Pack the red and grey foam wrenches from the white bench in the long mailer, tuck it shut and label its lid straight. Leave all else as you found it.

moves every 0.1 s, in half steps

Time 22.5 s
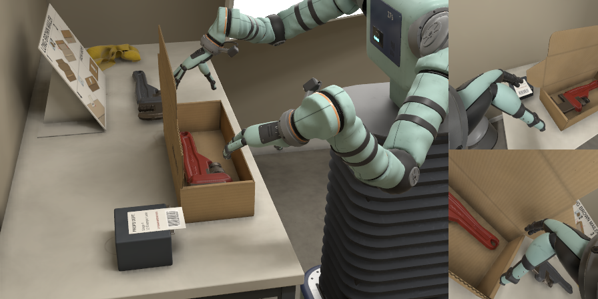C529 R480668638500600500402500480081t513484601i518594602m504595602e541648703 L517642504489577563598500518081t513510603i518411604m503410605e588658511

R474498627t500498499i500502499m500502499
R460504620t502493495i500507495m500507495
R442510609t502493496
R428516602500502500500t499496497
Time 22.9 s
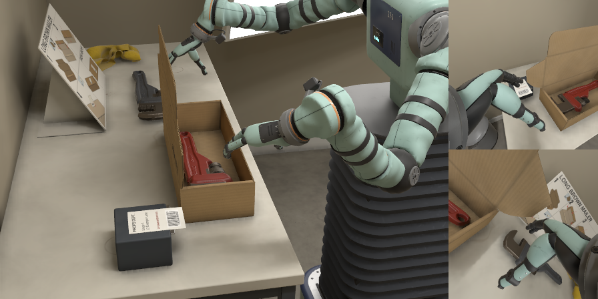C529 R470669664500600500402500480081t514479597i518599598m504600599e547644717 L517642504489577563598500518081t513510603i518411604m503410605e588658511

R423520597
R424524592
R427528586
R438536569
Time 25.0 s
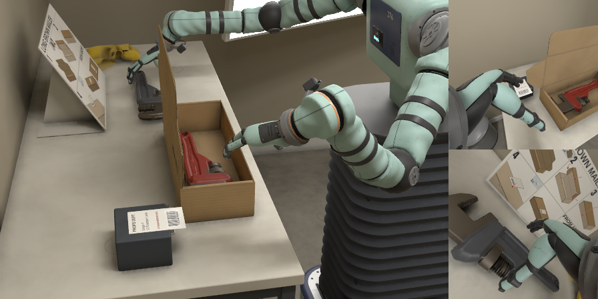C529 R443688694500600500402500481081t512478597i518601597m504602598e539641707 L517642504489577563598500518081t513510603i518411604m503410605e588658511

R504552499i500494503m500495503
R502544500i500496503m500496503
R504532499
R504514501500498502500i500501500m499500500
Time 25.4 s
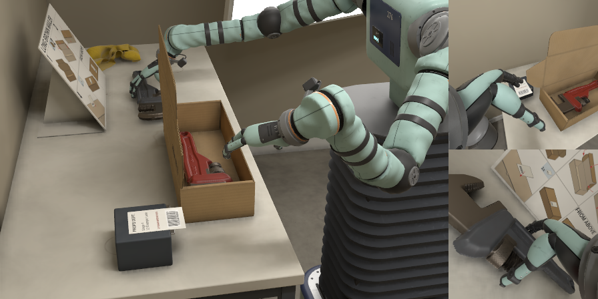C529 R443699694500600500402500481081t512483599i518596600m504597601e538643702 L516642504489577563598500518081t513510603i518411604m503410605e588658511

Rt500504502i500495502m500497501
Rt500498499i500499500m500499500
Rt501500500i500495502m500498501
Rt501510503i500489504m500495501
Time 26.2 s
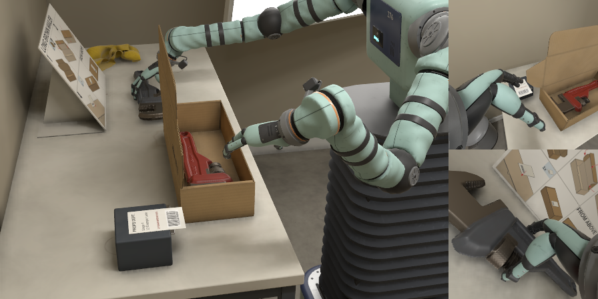C529 R443700694500600500402500480081t513489602i518590603m504590603e538643702 L517642504489577563598500518081t513510603i518411604m503410605e588658511

hold
hold
hold
R502484500
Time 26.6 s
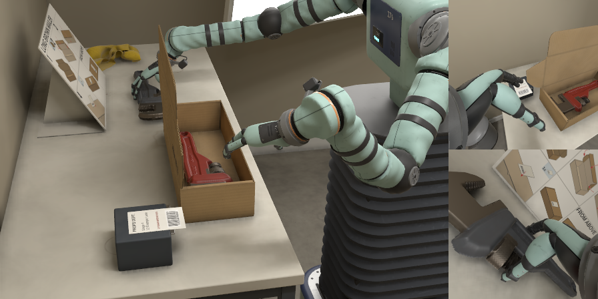C529 R443700694499600500402499480081t513488602i517590604m503590604e538643702 L517642504489577563598500518081t513510603i518411604m503410605e588658511

R504468499
R510452500
R520442500
R534434497
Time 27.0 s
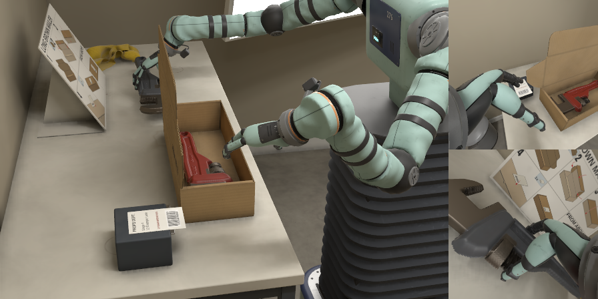C529 R446690694499600500402499480081t513489603i518591603m503590604e541643708 L516642504489577563598500518081t513510603i518411604m503410605e588658511

R550430496500502498500
R569426497
R582424490
R583428467
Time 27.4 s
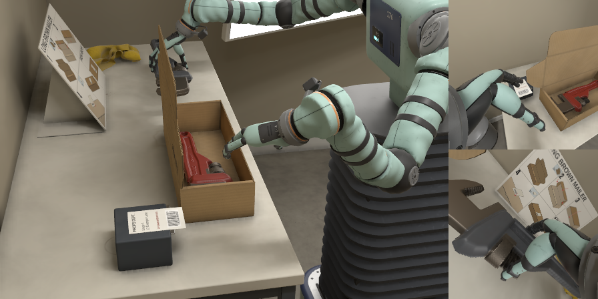C529 R459676693499600501402499481081t513489603i518591603m503591604e551642722 L517642504489577563598500518081t513510603i518411604m503410605e588658511

R576438442t499532501i500472504
R556462412500500498500
R535486387
R525494377
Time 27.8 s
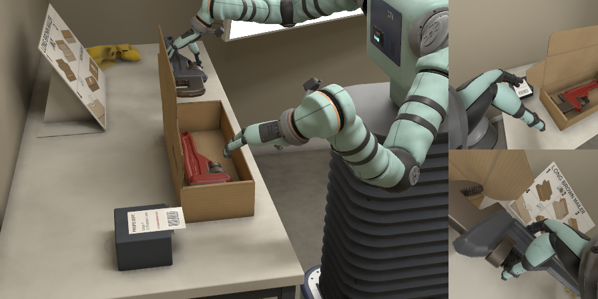C529 R471668674499600501402500482081t513490603i518592603m504592604e551641723 L517641504489577563598500518081t513510603i518411604m503410605e588658511

R522496375
R525496377
R527494378498500500500
R527494378t500529501i498470504m500487501
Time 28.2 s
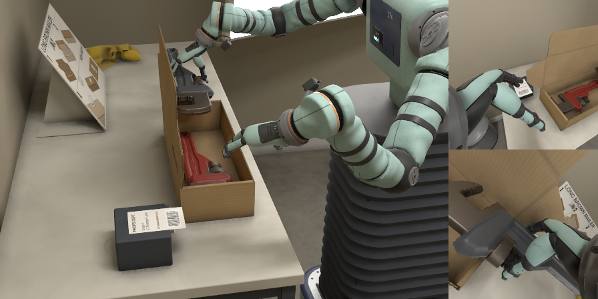C529 R477668644500600500402500482081t513491603i519592603m504592604e542645709 L517642504489577563598500518081t513510603i518411604m503410605e588658511

R525494379
R523494379
R525496379
R525496381
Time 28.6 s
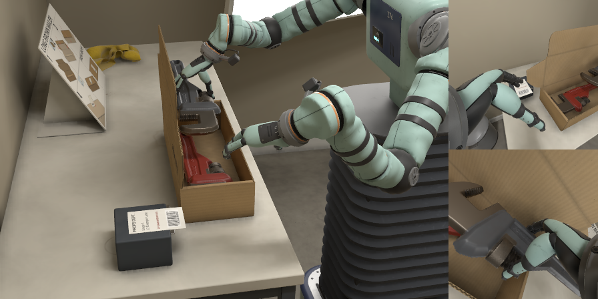C529 R481668620500600501402500482081t513490603i518592603m503592604e535646688 L516642504489577563598500518081t513510603i518411604m503410605e588658511

R526494383
R525496389
R523500400
R518502413
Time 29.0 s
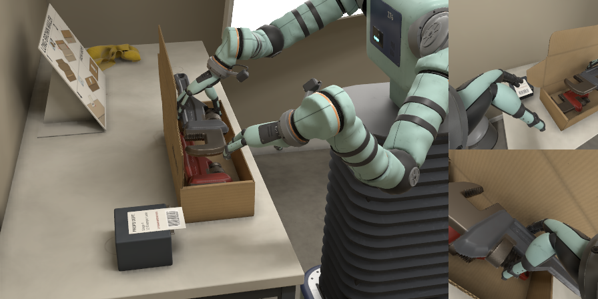C529 R487668592500600501402500482081t513490603i518592603m503592604e533645667 L517642504489577563598500518081t513510603i518411604m503410605e588658511

R514504428i499469505
R513506442
R510504457
R506500478
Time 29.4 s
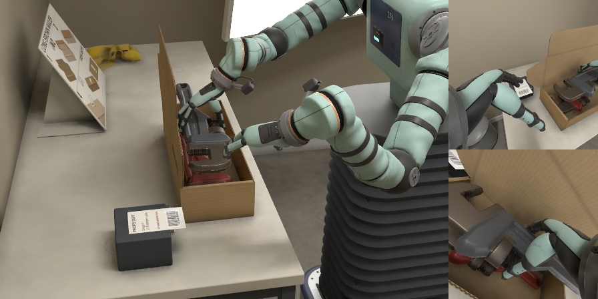C529 R489670579500600501402500482081t513491603i518592603m503592604e535643654 L517642504489577563598500518081t513510603i518411604m503410605e588658511

hold
hold
hold
hold
Rt500528501i499468504m501486501
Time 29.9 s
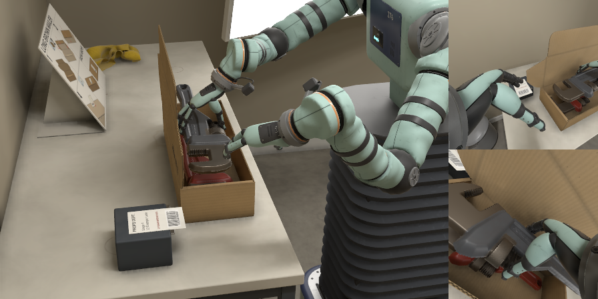C529 R489670579500600500402500482081t513490603i518592603m503592604e535643654 L517642504489577563598500518081t513510603i518411604m503410605e588658511

R501496504
R501496506
hold
hold
hold
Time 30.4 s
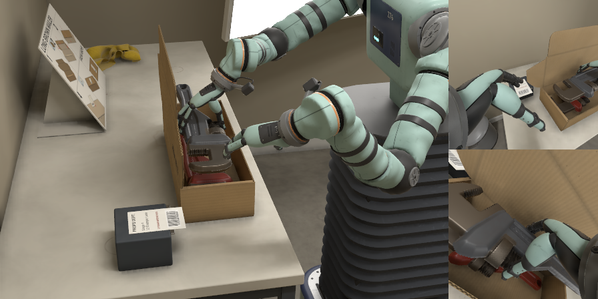C529 R489670580500600500402500482081t513490603i518592603m504591604e535643654 L517642504489577563598500518081t513510603i518411604m503410605e588658511

R502522502
R504550501
R502562502
R500562502
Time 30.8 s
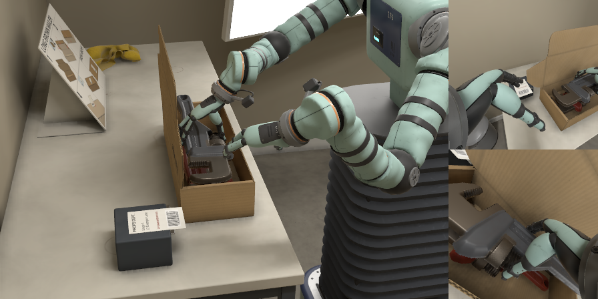C529 R489680579500600500402500482081t513490603i518592603m504591604e537646655 L517642504489577563598500518081t513510603i518411604m503410605e588658511

R502550502e504508501
R502536502
R503528504t500527502
R503522504t500520503i499476505m500490502
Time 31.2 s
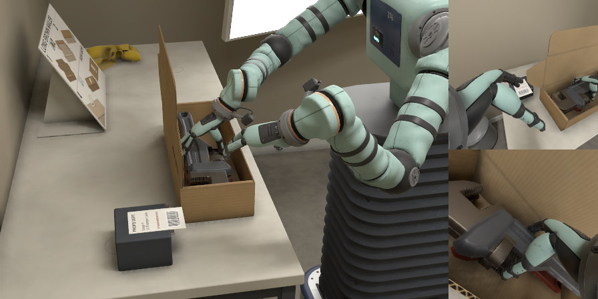C529 R489690579500600500402500482081t513490603i518592603m504591604e538648655 L517642504489577563598500518081t513510603i518411604m503410605e588658511

R503512504500498500500t500507502i500492503m500497501
R502502502t500501500i500501499m500501499
Rt500501500i500502499m500502498
R502498502t501500500i500502499m500502498
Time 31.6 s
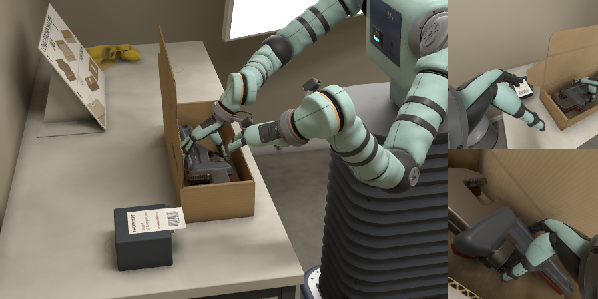C529 R489692580500600500402500481081t513488602i518594602m504593604e538649655 L517642504489577563598500518081t513510603i518411604m503410605e588658511

Rt500499500i500501499m500502499
Rt500496499i500503498m500504498
Rt500495497m500505497
Rt500497498i500501499m500503498
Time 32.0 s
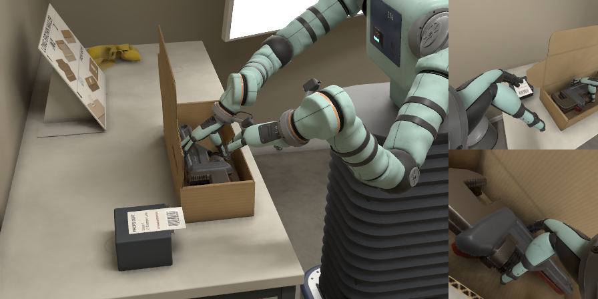C529 R489692579500600500402500481081t513485602i518596600m504596601e538649655 L517642504489577563598500518081t513510603i518411604m503410605e588658511

Rt500500499i500498501m499500500
Ri500497502m500498502
R502492502m500496503 L500496502t500498501i500502501m500503500
R502472502i500498501 L496498501502500500500t500492501i500508501m500508500
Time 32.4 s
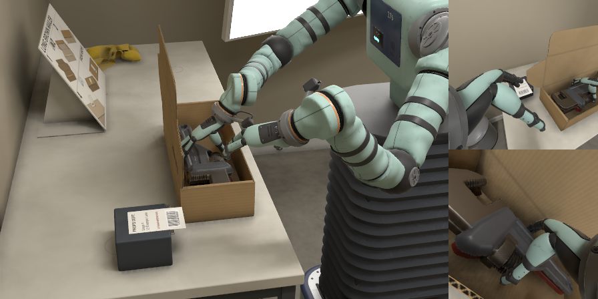C529 R489692579500600500402500481081t513484600i518595601m503597601e538649655 L517642504489577563598500518081t513510603i518411604m503411605e588658511

R503448504 L490500500504500501500t500489501i500511501m500512500
R503428504 L485502497507500503500t500487500i500512500m500512500
R505412505t500501501i500496502m500497502 L483502495509500502500t500489500i500511500m500512500
R503404524494500499500t500506503i500491503m500492502e481476518 L481504496508498500500t500488500i500511500m500512500
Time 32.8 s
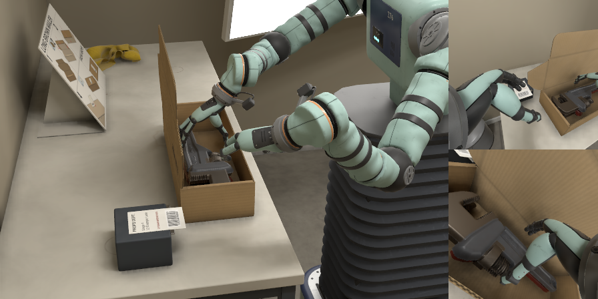C529 R490677580500600500402500481081t513484600i518593602m504594603e536646655 L513643503488573567598500517057t513496604i518426605m504426605e585657512

R501408547487500498500t500510504i500488503m500487502 L479504496506498501500t500493500i500510500m500511500
R496434582481500496500t500511503i500490502m500488501 L475504497509500502500t500494500i500504500m500505500
R493462609474502493500t500509502i500492501m500489501 L473504497511500502500t500496500i500504500m500503500
R491476620472502493500i500490500m500488500 L471502500511498502500t500496500i500502500e471488516
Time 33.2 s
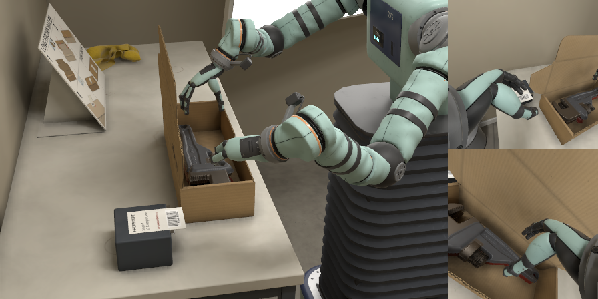C529 R489662595502599485402500481071t513496604i518580605m504579605e534647672 L507644501487568573598500517040t513487605i518435606m504435605e581655514

R491478622470500494500t500504500i500488500m500488500 L469502500511498504500t500494499i500506499m500503499
R491478622470500494500t500508500i500488500m500490500 L465500501511498504500t500499500i500501500m500501500
R491478622470500494500t500511500i500495500m500495500 L464498503511500502500i500499500
R491478620470500494500t500511500i500496500m500497500 L466498505511500502500
